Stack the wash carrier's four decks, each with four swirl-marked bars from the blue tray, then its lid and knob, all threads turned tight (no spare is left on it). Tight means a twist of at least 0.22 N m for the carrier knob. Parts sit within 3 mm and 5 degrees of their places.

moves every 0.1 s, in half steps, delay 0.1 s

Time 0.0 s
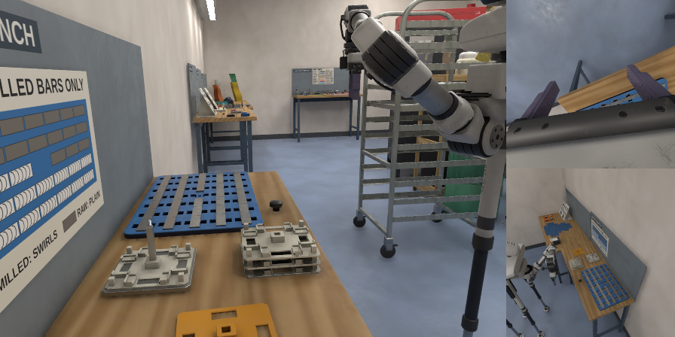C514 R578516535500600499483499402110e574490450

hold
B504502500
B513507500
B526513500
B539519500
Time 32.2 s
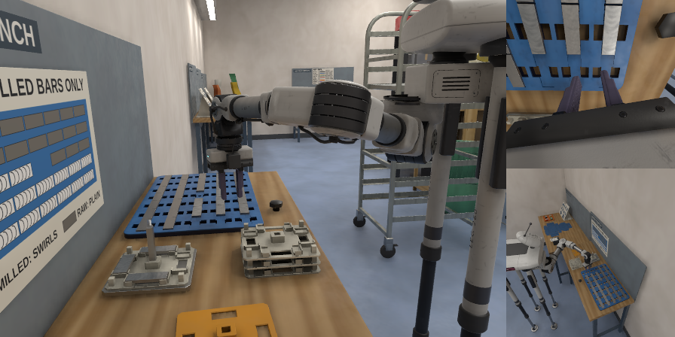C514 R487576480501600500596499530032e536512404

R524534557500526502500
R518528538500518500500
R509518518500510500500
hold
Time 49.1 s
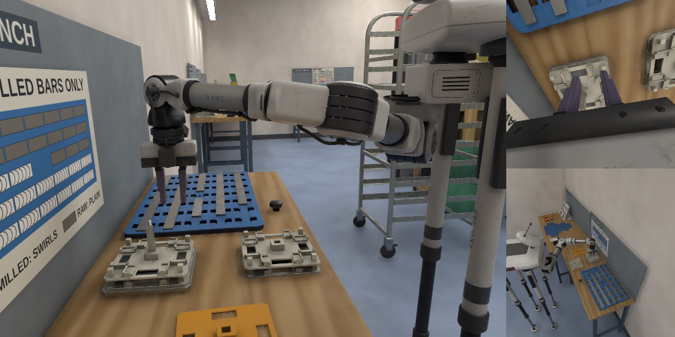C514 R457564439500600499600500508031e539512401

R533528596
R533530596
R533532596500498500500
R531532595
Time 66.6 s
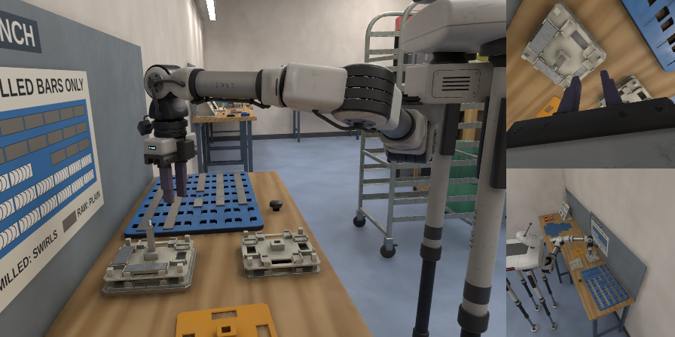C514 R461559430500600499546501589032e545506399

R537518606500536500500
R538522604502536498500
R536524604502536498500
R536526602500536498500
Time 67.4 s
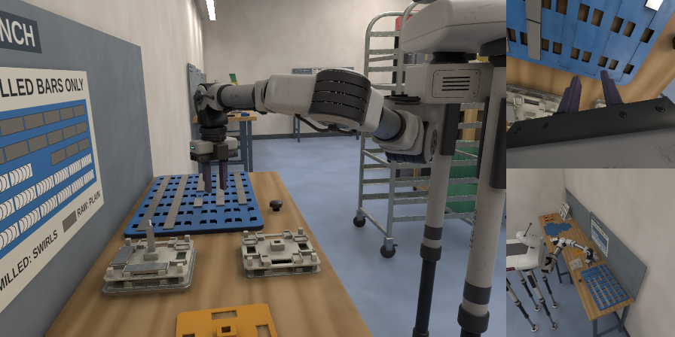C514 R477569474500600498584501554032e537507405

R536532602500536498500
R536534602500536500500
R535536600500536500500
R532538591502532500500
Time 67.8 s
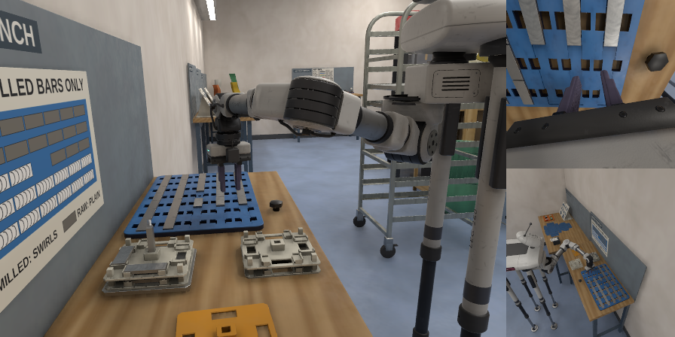C514 R485576495500600498595500530032e528510415

R528536580502528500500
R524532559500524500500
R515528539500518500500
R507518520
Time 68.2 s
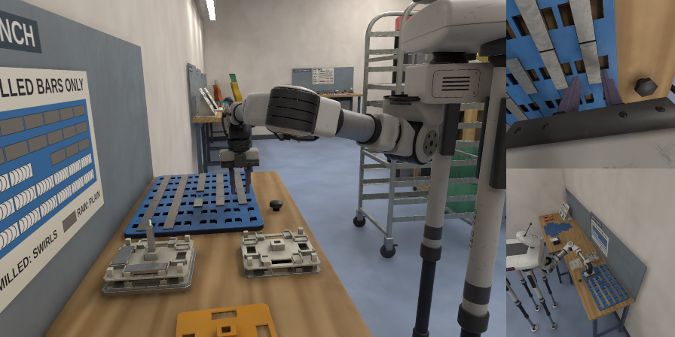C514 R490583510500600498599500511032e519514425

R501506506
hold
hold
R500512500
R500524502
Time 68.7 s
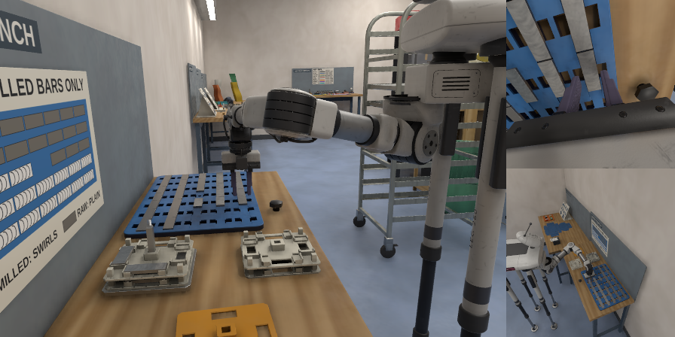C514 R491585512500600499600500509032e518515427

R500528502
R500524502
R500514500
R500506500
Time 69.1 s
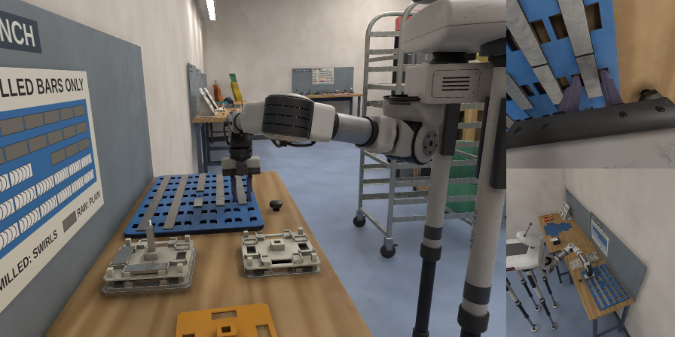C514 R491590512500600499600500509032e517517427

hold
hold
R500500500500500500484
hold
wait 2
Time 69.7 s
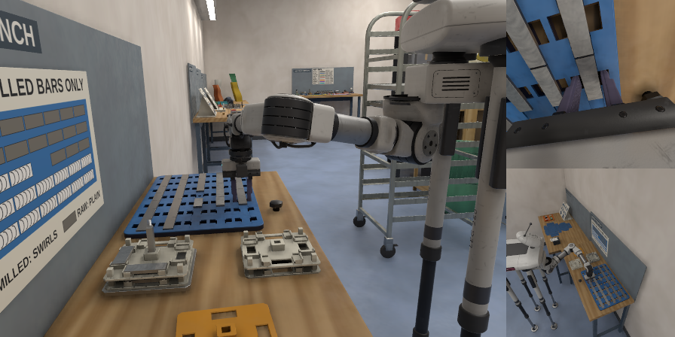C514 R491591512500600499600500509032e517518427

hold
hold
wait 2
R500486500500500500490
R499472496500498500500
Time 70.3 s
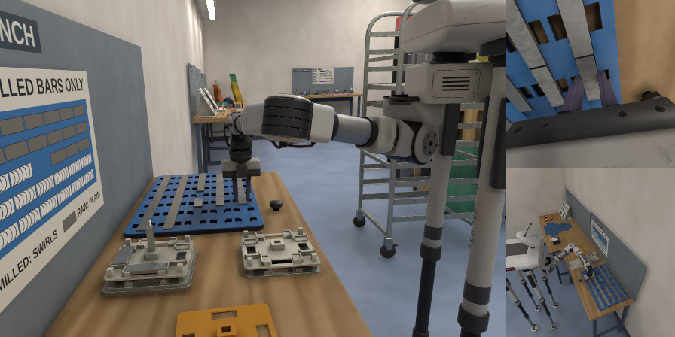C514 R491590512500600499600500509024e517518427

R489462480500488500500
R481462462500476500500
R474468444500466498500
R467476433500464500500
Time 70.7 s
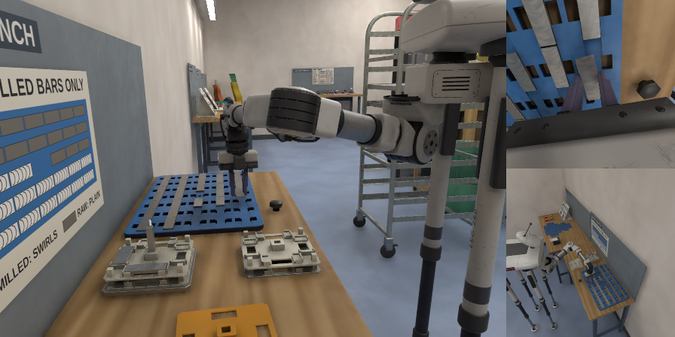C514 R488583507500600499598500521024e520514424

R464480430500464500500
R464482430500462500500
R464486428500462500500
R464488428500464500500
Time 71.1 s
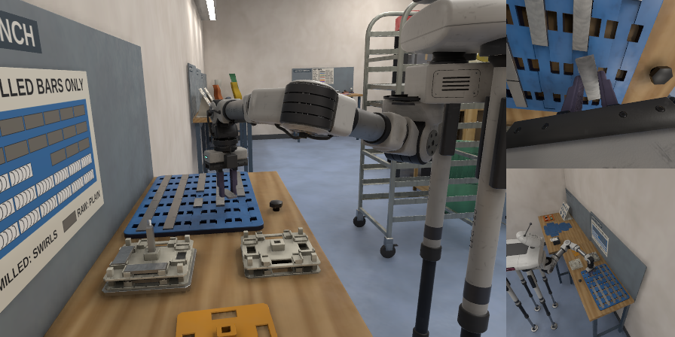C514 R481579492501600499588500547024e526512416

R464490428500464500500
R464490428498462500500
R464492428498462500500
R464492428500464500500
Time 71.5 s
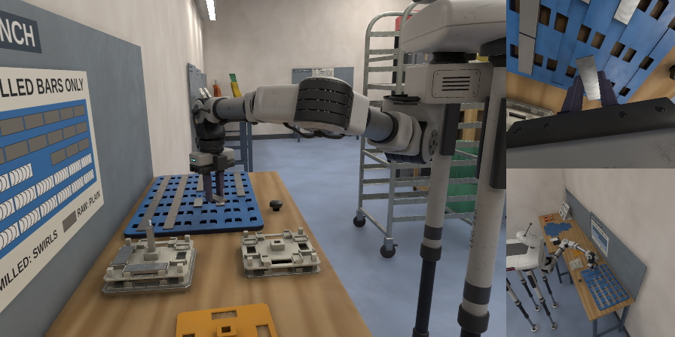C514 R473577477501600499573500569024e531510410

R464494428500464502500
R462494428500462502500
R462494428500462500500
R464496428500464500500
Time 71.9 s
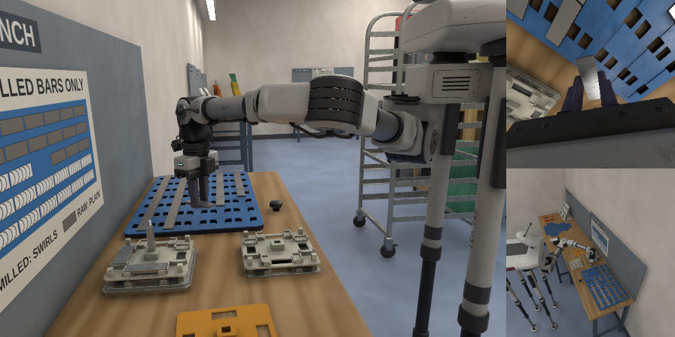C514 R465575462500600499552500586024e535510406

R464498428498464500500
R464498428498464500500
R462500428500462500500
R464502428500462502500
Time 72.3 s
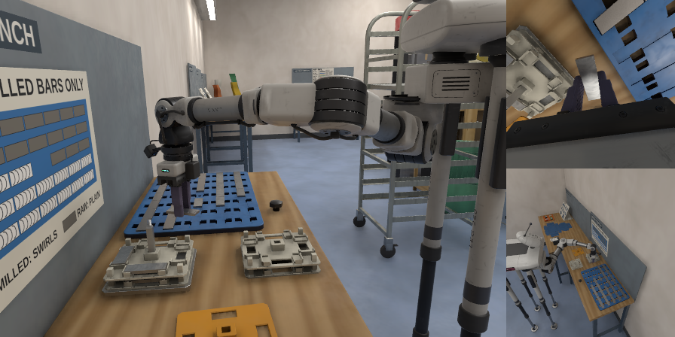C514 R457575447501600499527501596024e536510405

R464504428500464502500
R466506433500464500500
R471512446500470500500
R479516462498478500500
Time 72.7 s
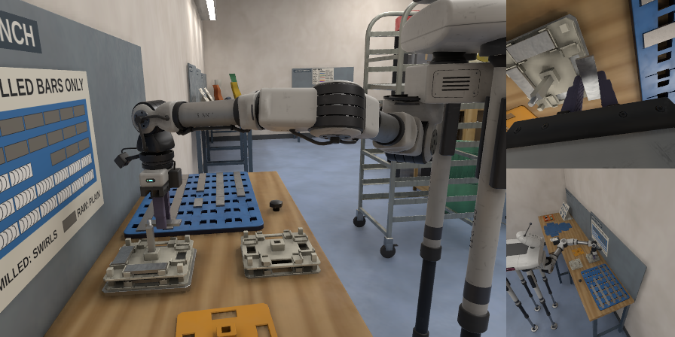C514 R450576432501600500501500600024e536512405

R489512480498488500500
hold
hold
hold
R498510500500500502500
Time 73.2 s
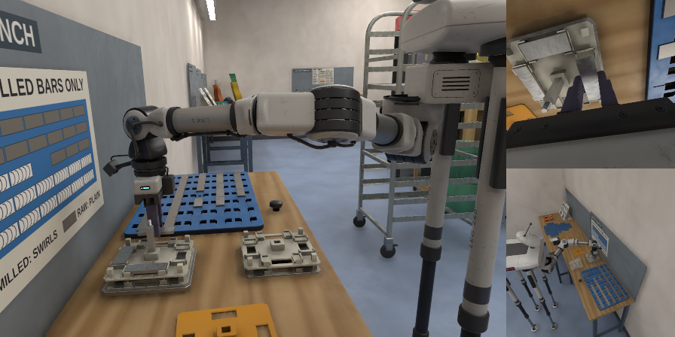C514 R448578429501600499493501600024e535514405

R498522500
R500526500
R500522500
R500516500
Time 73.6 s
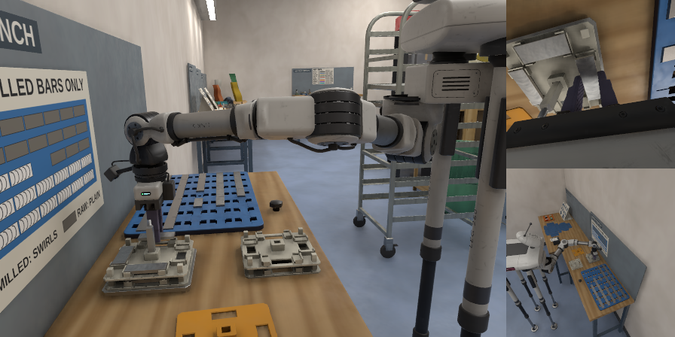C514 R448581429500600499493501600024e535515405

R500512500
hold
hold
hold
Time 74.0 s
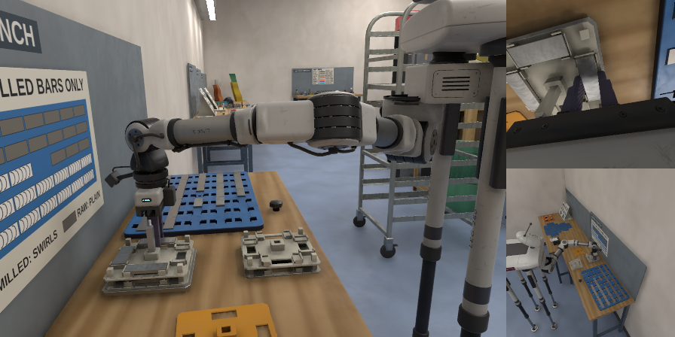C514 R448584428500600499493501600024e534517404

R500500500500500500510
R500500500500500500508
hold
hold
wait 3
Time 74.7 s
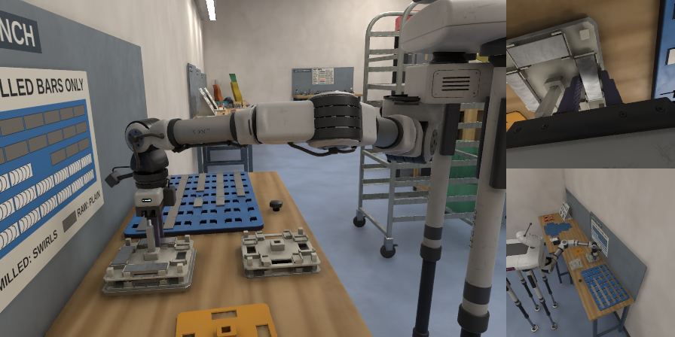C514 R448584428500600499493501600032e534517404

hold
R500484500
R501470504500502500500
R508464524500516500500
R516468548500530500500
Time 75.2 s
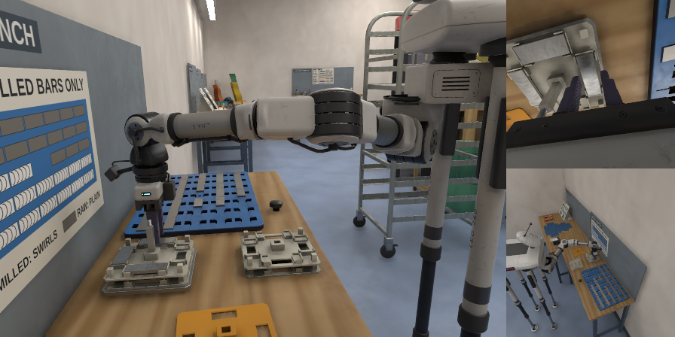C514 R448580429500600499495501600032e535515405

R520478567500538500500
R523488573500540500500
R525494576500540500500
R525496576500540500500
